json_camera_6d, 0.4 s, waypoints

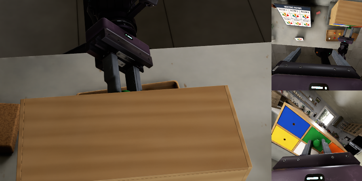R -17 7 677, 11 79 -60, -69 -37 -62, 34. L 247 -254 546, -4 61 79, -99 7 -10, 110. Camera 754, 4 -61 -79
{"right": {"position": [-0.017, 0.007, 0.677], "rotation": [0.711, -0.487, -0.507, -0.694, -0.371, -0.617], "gripper": 0.034}, "left": {"position": [0.247, -0.254, 0.546], "rotation": [0.112, 0.793, -0.599, -0.993, 0.066, -0.098], "gripper": 0.110}}

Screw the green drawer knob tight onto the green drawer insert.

{"right": {"position": [-0.017, 0.007, 0.677], "rotation": [0.986, -0.012, 0.169, 0.127, -0.608, -0.784], "gripper": 0.031}, "left": {"position": [0.246, -0.253, 0.546], "rotation": [0.112, 0.792, -0.600, -0.993, 0.067, -0.097], "gripper": 0.110}}
